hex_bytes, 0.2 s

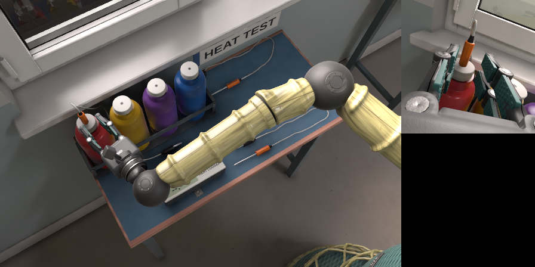R -272 915 416, -68 14 72, 73 -1 68, 37. Base. Camera 1195, 0 92 40, 100 0 0

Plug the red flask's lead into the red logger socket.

7328AF761982656743A50800800800
